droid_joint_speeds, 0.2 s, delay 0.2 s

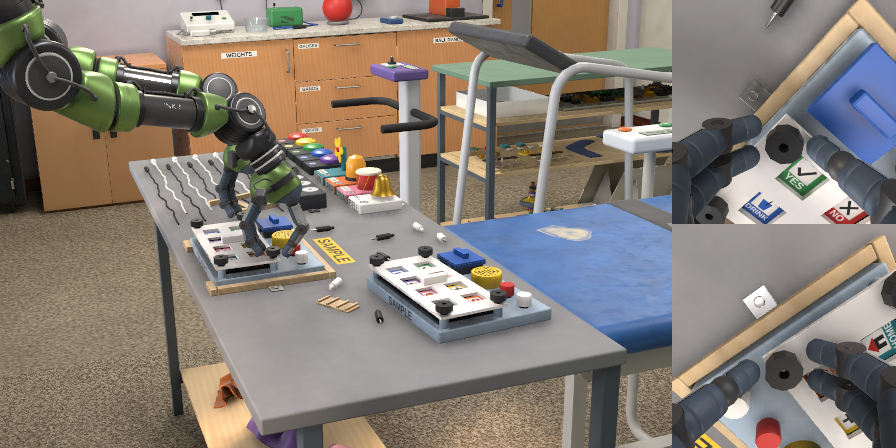R joints -17 12 65 -29 -55 -123, 549 -117 865, -9 5 -100, -88 47 10, 31, tips 0 -25 145, 12 23 147, -12 23 147. L joints -8 12 65 29 -55 123, 549 118 866, -6 8 -99, 59 -80 -10, 30, tips 0 24 146, 12 -23 147, -12 -24 146. Torso joints 823. Base. Camera 196 -1605 1387, 29 91 -30, 95 -31 -3

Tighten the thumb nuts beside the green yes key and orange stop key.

[0.03, -0.02, 0.03, 0.26, 0.07, -0.49, 0.75, 0.000, 0.000, 0.000, 0.000, 0.000, 0.000, 0.000, 0.000, 0.000, -0.04, -0.02, 0.02, -0.28, 0.09, 0.50, 0.76, 0.000, 0.000, 0.000, 0.000, 0.000, 0.000, 0.000, 0.000, 0.000, 0.000, 0.000, 0.000, 0.00]
